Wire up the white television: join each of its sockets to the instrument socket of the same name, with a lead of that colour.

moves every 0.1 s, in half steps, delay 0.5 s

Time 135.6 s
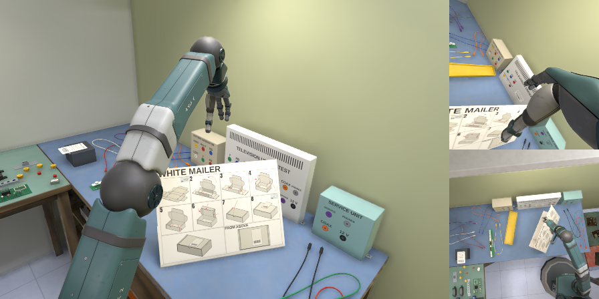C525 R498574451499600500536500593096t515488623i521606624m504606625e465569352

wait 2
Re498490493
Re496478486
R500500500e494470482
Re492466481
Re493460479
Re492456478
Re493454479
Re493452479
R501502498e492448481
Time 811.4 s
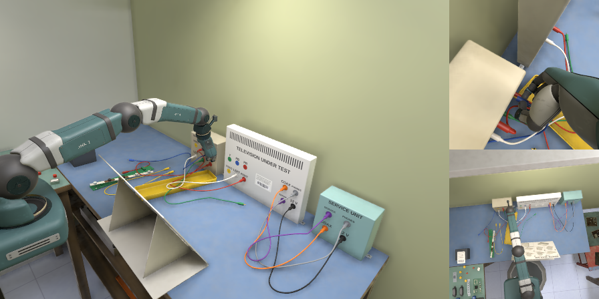C525 R487655555478574564552564444000t517535606i519555608m507545562e425580469

hold
hold
hold
hold
hold
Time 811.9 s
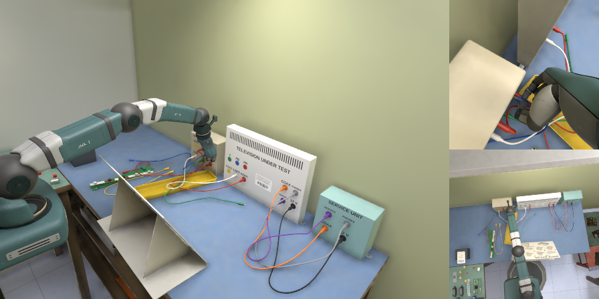C525 R487655555478574564552564444000t517535606i519555608m507545562e425580469

hold
hold
hold
hold
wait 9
R498500499501500498500
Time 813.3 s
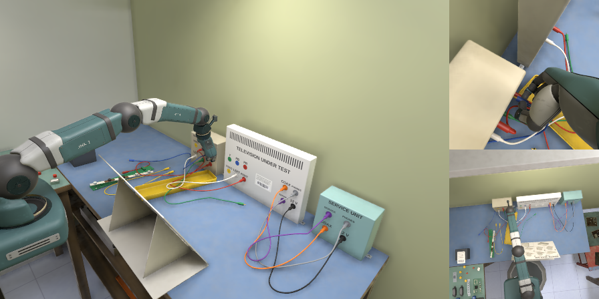C525 R487655555478574564552564444000t517535606i519555608m507545562e425580469

R494500495505502497500
R492500494511504493500
R491502493516506490500
R492502491521506486500
R493502492525506484500
R494502495524508486500
R494502495520506488500
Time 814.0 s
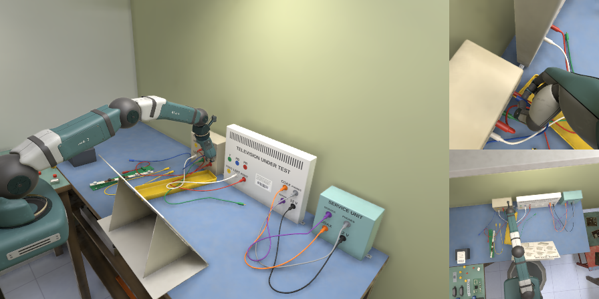C525 R486655554481572567553565446000t519535606i519554608m507545562e424573467

R497502498511504493500
hold
R501500498500500500500
hold
hold
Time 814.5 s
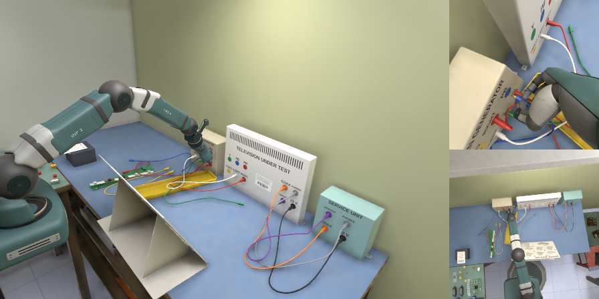C525 R484655553494558581559568456000t519535607i519554608m507545562e420560463

hold
hold
R503502502493496502500
R506504505485492506500
R509506505481490508500
R509504505484490508500
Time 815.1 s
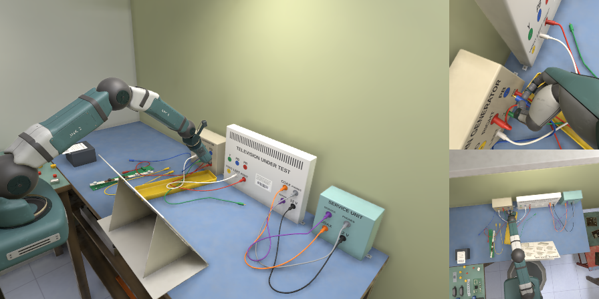C525 R484655553495557582559568457000t519535607i519554608m507545562e420560463

R505502504490494503500
R502500501497498500500
hold
R500500500500500500500
R500500500
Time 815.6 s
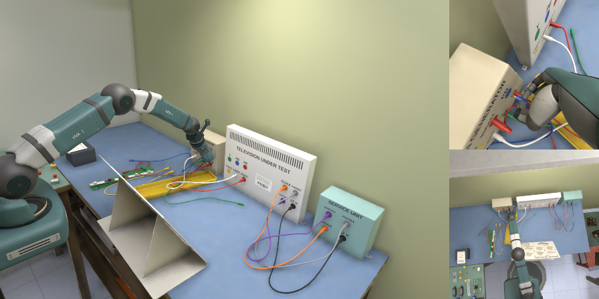C525 R486657554487566574559565453000t519535607i519554608m507545562e422566465

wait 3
R502500501501500498500
R503502502502500497500
R505500504
R505500504
hold
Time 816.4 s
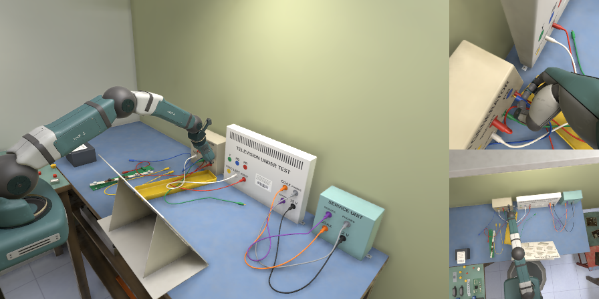C525 R486657554486567573559565453000t519535607i519554608m507545562e423567465

R500498500
R502496501
R502496501
R503496500
hold
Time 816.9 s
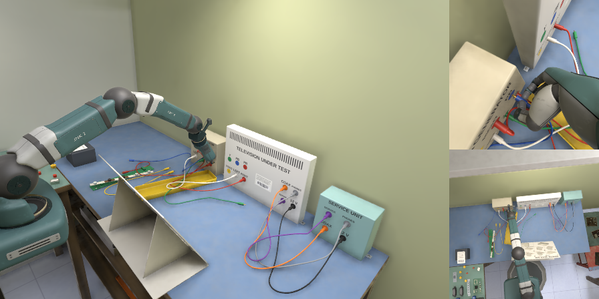C525 R487657555486566574560565453000t519535607i519554608m507545562e423567466

R502496501
hold
R503496502499500502500
hold
R503498502499500502500
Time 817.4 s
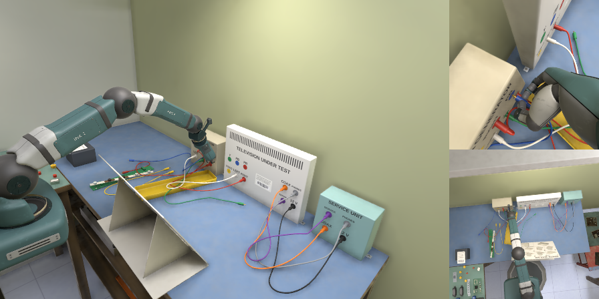C525 R487656555486566574560565453000t519535607i519554608m507545562e423567465

hold
hold
R502500501498502503500
R502498501498506506500
R503498502498508506500
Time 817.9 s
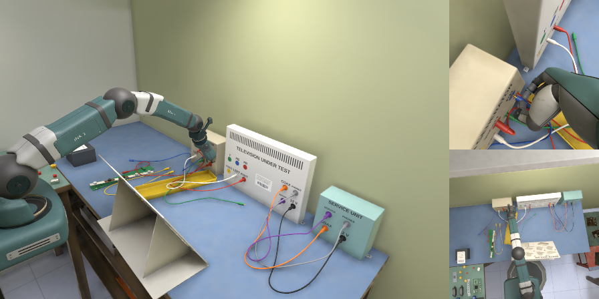C525 R487655555486566573560565453000t518535607i519554608m507545562e423568466

R503498502498510506500
R504496501498508506500
R503496500498508506500
R504498501
hold
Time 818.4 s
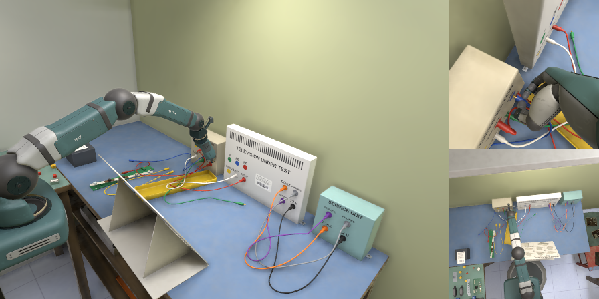C525 R487655555487567573556566450000t518535607i519554608m507545562e423569466

hold
R506498502t502513494i503486490
R508498503t503517491i504484487
R509498505i504483486
R509498507
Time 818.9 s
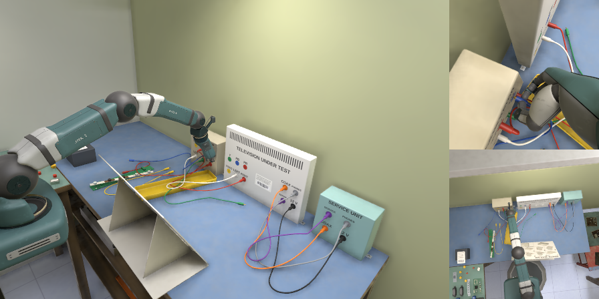C525 R487655555488568573551567446000t518535607i519554608m507545562e424571467

R511498509
R511498509
hold
hold
R504498501t503513494i503487490
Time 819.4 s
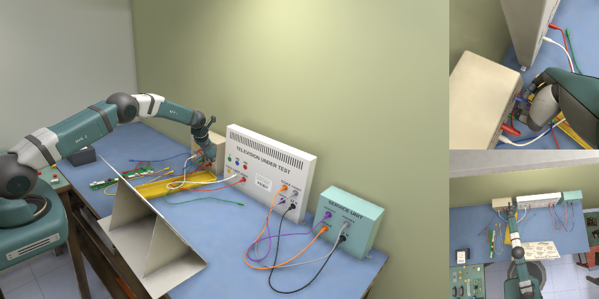C525 R488654556488568573551567446000t517535607i519554608m507545562e424572467

R503498500t501505498i501495497
Rt500499500i500501500
R500498497t500496500i500503500
R496496489t500494500i499505499
R491492480500502500500t500490501i498512499m500499505
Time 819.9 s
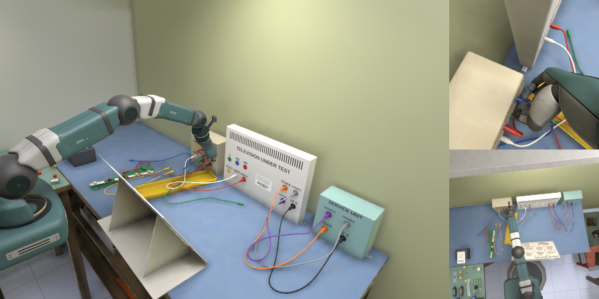C525 R489654557488568573551567446000t517535607i519554608m507545562e424573467

R487486472t501495500i499510500m500498507
R486486469t501499500i499506500m500499508
R490488471i500501500m500500506
R490490477499502502500m500500505
R493494487
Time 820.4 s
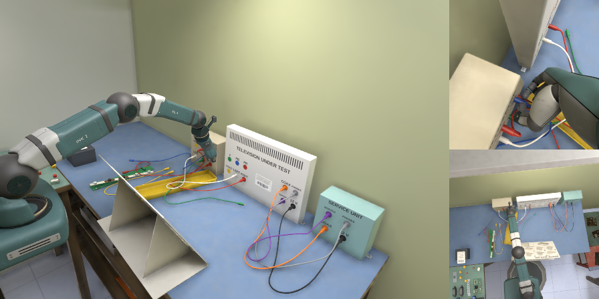C525 R488653554489567573550567446009t516528607i518560608m507545563e424569466

hold
hold
hold
hold
R494482485t500505499i500495500
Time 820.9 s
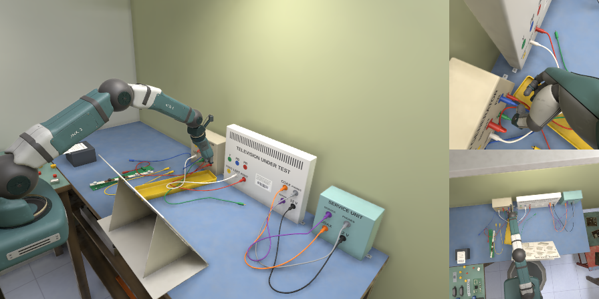C525 R485650548489567573549567445013t517527607i517566608m507543574e421560462

R485462473
R474450472501494496500t500504500i500495500
R468454480502488494500i500497500
R465470496503480490500t500501500
R465484506505472484500t500499500
R464492510505468481500t501501499i501497499m500500499
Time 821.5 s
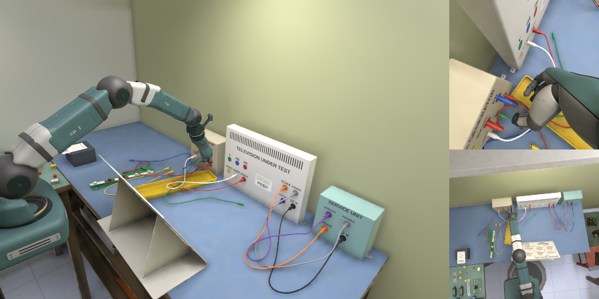C525 R484646545489567573549567445008t517531606i518563608m507543574e420555460

R463494511505468481500t500501500i500500499m499500500
R463496514505470481500i500501500
R463496514505470478500m500500501
R463496511505470478500
R462494513505470478500
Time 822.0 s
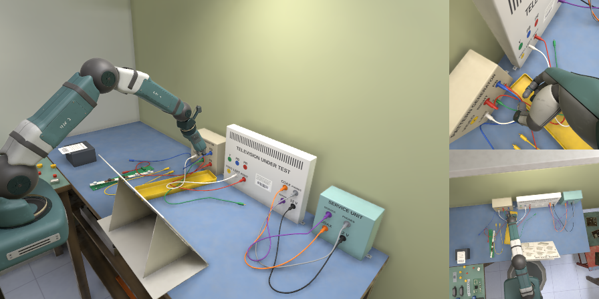C525 R474639543483567572568562460005t518532606i518560608m507543574e413544455

R462496513503470477500
R463496514503470477500
R463494514503472477500
R463494514503472477500
R462494513504472475500
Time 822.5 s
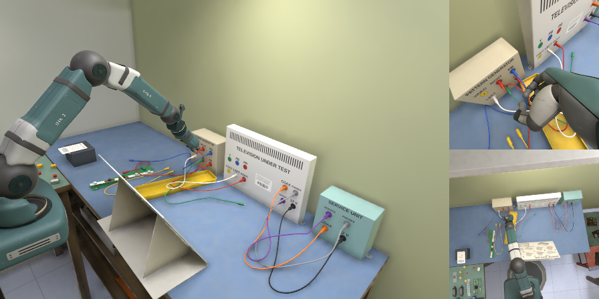C525 R464638547476568569587547485004t517534606i518561608m506543574e408539454

R462496513504472475500
R462496513504474475500
R462496516504474475500
R458500518501474476500
R453510521500474477500
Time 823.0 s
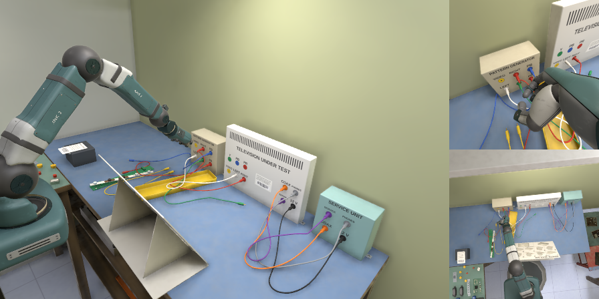C525 R454637550473572564596526511004t517534606i518561608m506543574e404537453

R443530534495474483500
R434548545491476488500
R428558550489476491500
R425562550488474493500
R423562552488474493500
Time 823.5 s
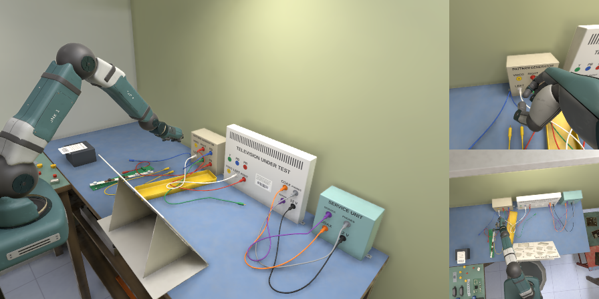C525 R443637554476577559593503535004t517534606i518561608m506543574e400536455

R423562552489476494500
R430558547492478494500
R443548537492482494500
R468528521495490496500
hold
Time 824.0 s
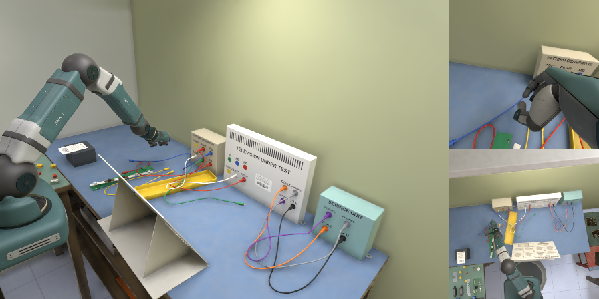C525 R424653567470585544582499557004t517534606i518561608m506543574e396547467

hold
R498498499
R498500499500500500500
R500500500
R505506494503504502500t500501499i500499499
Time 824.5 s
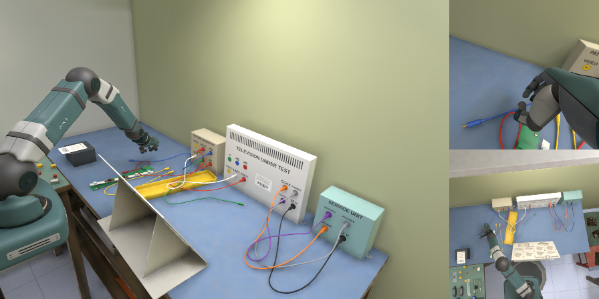C525 R412663574469588535574500567004t517534606i518561608m506543574e393556475

R509520482509512507500t500504498i500496498m500500498
R514532470514518511500t500501500i500499500m499500500
R517538465517520514500t501503499i501497499m500500498
R518536468517520514500t501505498i501495498m500500497
R517530475512518514500
R515524478510514510500t499498502i499502502m500500502
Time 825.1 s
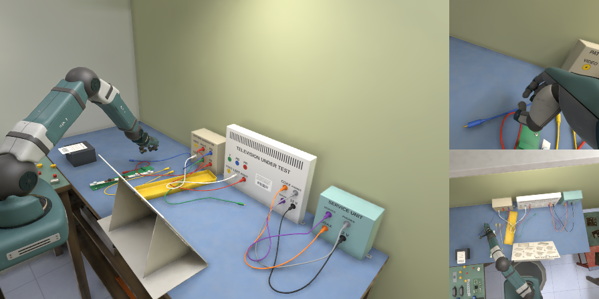C525 R412664573468587537575500566003t517534606i518560607m506543574e393556475

R509518479512508504500m500500502
R502510484512504501500t499496502m500500502
R501504493m500500502
hold
R500500500500500500500
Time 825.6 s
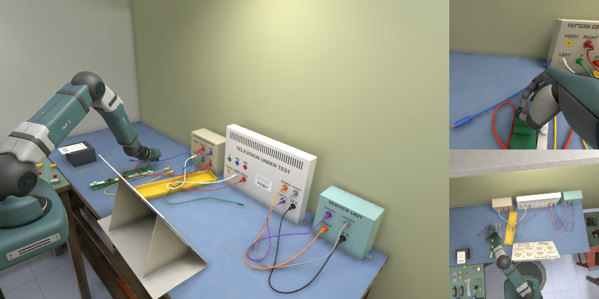C525 R417673566466577554586502551000t518540604i519554605m506543571e397560476

hold
R495500509
R490504525500498500500
R486510537500496500500
R481514544500494500500
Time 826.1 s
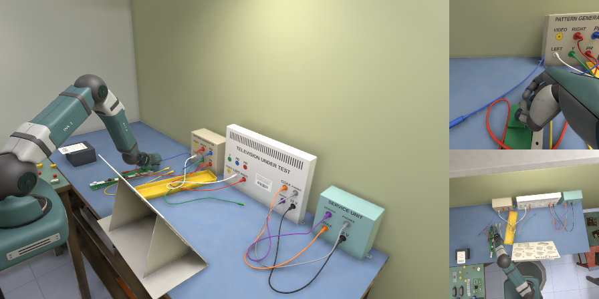C525 R417675564467573560587500549000t517536606i518559608m506543574e397561476

R483514540
R488518529500496500500
R493518515
R498518506
R502512501
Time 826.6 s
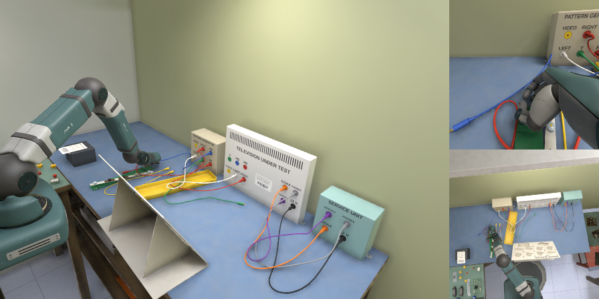C525 R414677571465573559586500551000t517535606i518559608m506543575e396565479

R501506498
hold
hold
Rt500505500i500495500
hold
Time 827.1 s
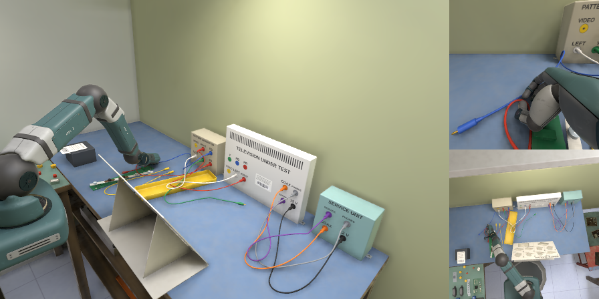C525 R412681575464573558585500553000t517535606i518559608m506543575e395571481

Ri501495500
Rt500503500i501494499
Rt500503500
Ri501494498
Rt500500499i500497498
Rt501503498i501495497m500500498
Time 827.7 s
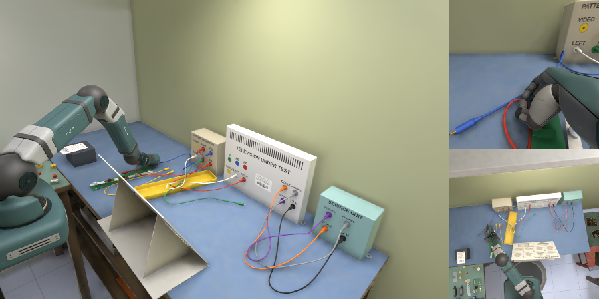C525 R413681575464573558585499553000t517539606i519555608m506543575e395571481

Rt501506496i502493495m500500497
Rm500500497
Rm500500497
Rt499505497i499494496m500500497
Rt499503498i498495497m500500497
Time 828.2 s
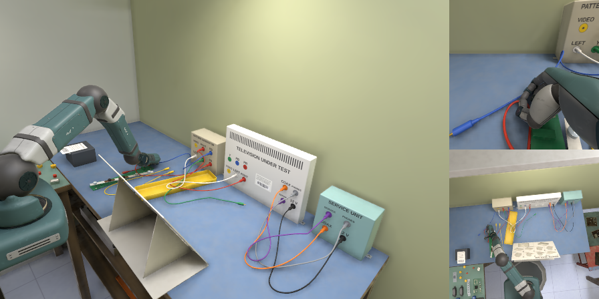C525 R413681575464573558585500553000t518540607i519553609m506543574e395571481

Rt499503499i499496498m500500497
Rm500500497
Rt500504498i501495497
Rt501505498i501494497m500501498
Ri501494496m500501498
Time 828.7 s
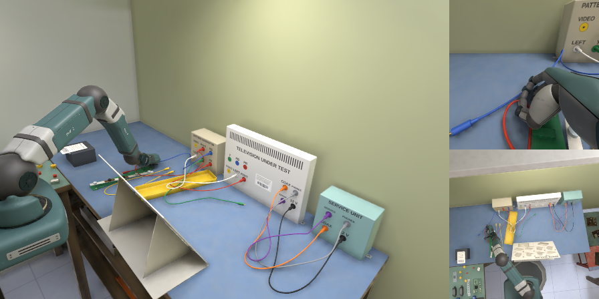C525 R412681575464573558585500553000t518540606i520553609m506543570e395571481

Rt501506497m500501498
Ri502493496m500501498
R500500500
R500498500m500500499
R499492502i499494496m500500499
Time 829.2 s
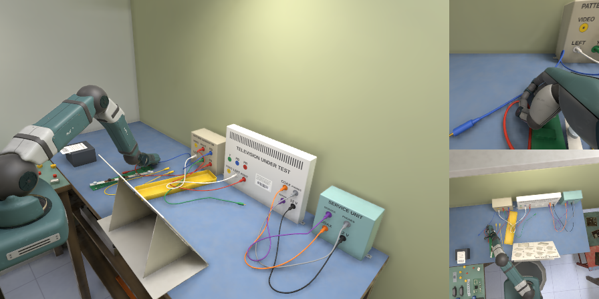C525 R412681575464573558585500553000t518539606i519553609m507544566e395571481

R499486502t499504498i498496497
R499482502t499503499m500500501
R498476499m500499503
R497468498498498499500i501496497
R494462498
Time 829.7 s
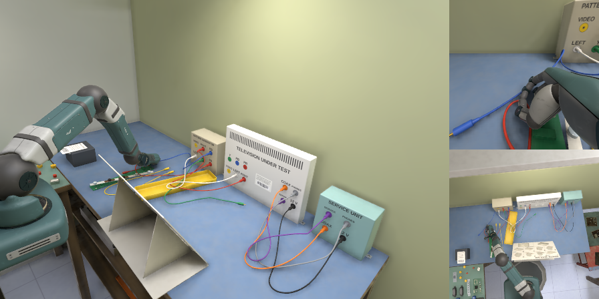C525 R412681575464573558585500553000t519539606i521552609m507545563e395570481

R492456497498498499500m500500501
R492450494497496498500m500500501
R492442494495496496500
R493436492494494495500
R495432491491492493500
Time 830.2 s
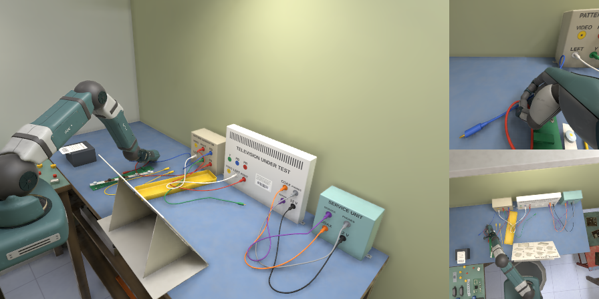C525 R412674575464574557585500553000t518539606i519553609m507544565e394564479

R496430489489492491500
R499428489489490491500
R501428488487490490500
R504428488486488489500
R504428488486486486500
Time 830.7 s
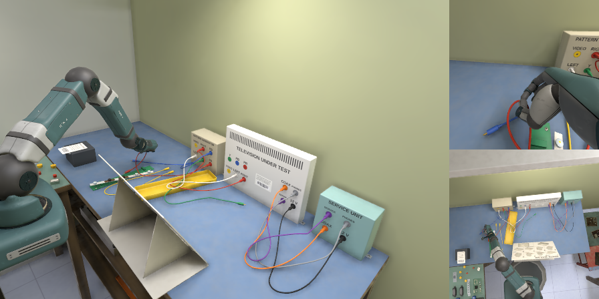C525 R410659573464577553582499557000t518540606i519553609m507544566e392551472

R506432489486486486500
R509438492486486489500
R511444493487488490500
R509450492487488490500
R506458492489488491500
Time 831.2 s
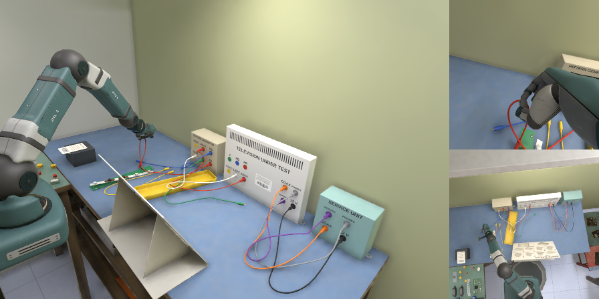C525 R411640569468586540576498565000t518540606i519553609m507544566e389538462

R504464495492492494500
R504472498494494495500
R504480498495494496500
R502486497497496498500
R501492498
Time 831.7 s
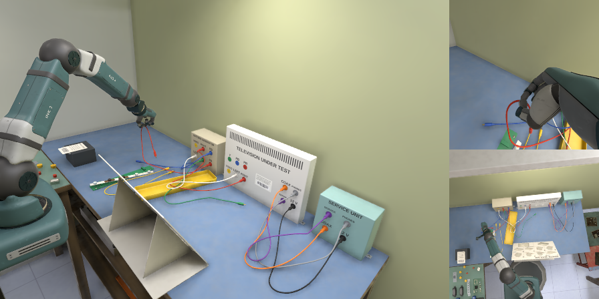C525 R413624566474593525567499574000t518540606i519553609m507544566e388533456

hold
R500500500
hold
hold
hold
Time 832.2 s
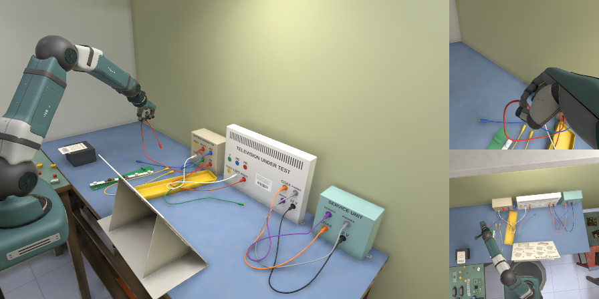C525 R414618565476595520563500577000t518540606i519553609m507544566e388532454

hold
hold
hold
hold
hold
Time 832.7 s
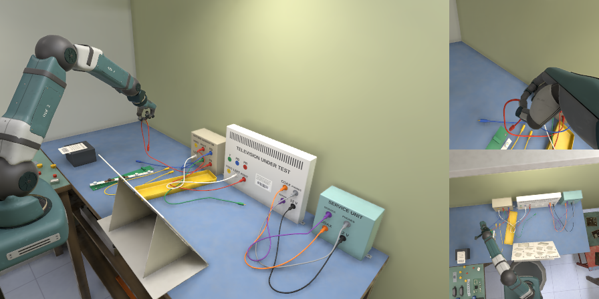C525 R414618565476595520563500577000t518540606i519553609m507544566e388532454

hold
hold
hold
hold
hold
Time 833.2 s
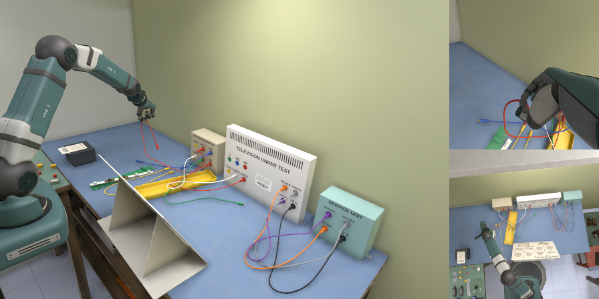C525 R414618565476595520563500577000t518540606i519553609m507544566e388532454

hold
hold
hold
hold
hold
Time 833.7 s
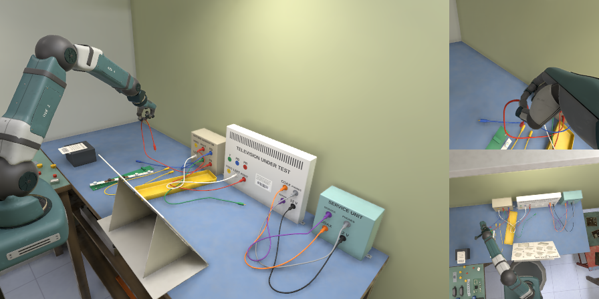C525 R414618565476595520563500577000t518540606i519553609m507544566e388532454

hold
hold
R501498496
R503494490500498497500
R505490484498496496500
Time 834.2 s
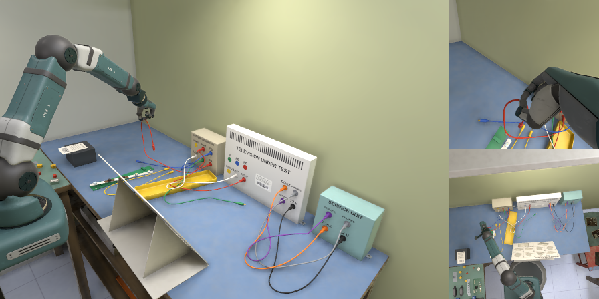C525 R414618565476595520563500577000t518540606i519553609m507544566e388532454

R505488478497496495500
R506484469497494495500
R510480462495494493500
R512474456495492491500
R514474450493490489500
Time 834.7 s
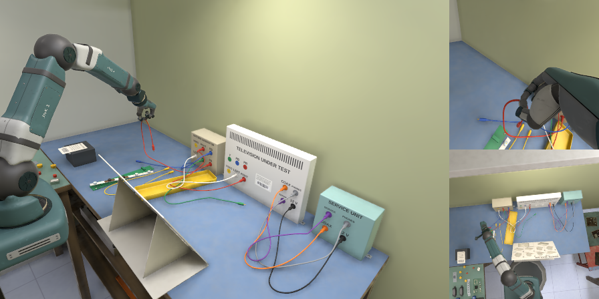C525 R415617563477596519562500578000t518540606i519553609m507544566e388530452

R517474442491490488500
R524474437491488488500
R528474433491488485500
R529476431491488485500
R535480430491490485500
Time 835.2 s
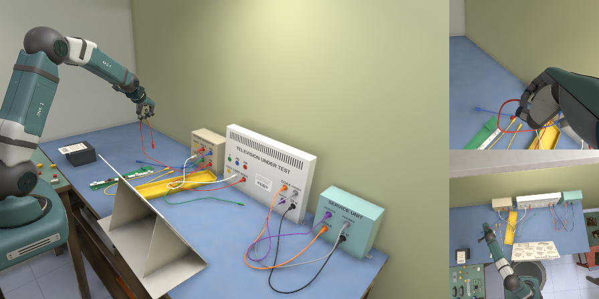C525 R418612552483598513557499582000t518540606i519553609m507544566e387525444

R537484430491490485500t501504498i501495497
R540488433491490485500i501496497
R544492435491492485500
R550498437491492485500
R557502438491494485500t500503499
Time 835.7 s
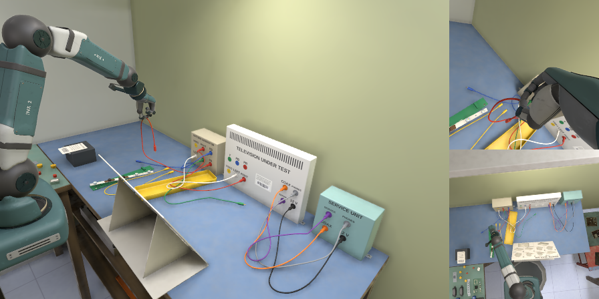C525 R425605534496600505547498588000t518540606i519553609m507544566e384519430

R560508437491496485500
R564510438494496485500
R567512441494498485500t500504498
R570516441494500485500i501495497m500500499
R573520443493500487500t501505498i501494497m500501498
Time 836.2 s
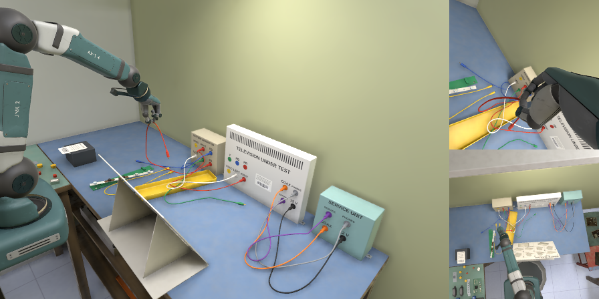C525 R438604516510599497540499592000t518540606i519553609m507544566e383516421

R573524446493502487500t501505497i501494496
R575530450493502487500t501506497i501493496m500501498
R578536452494504488500
R579538455496506489500
R576542458495506491500m500500499
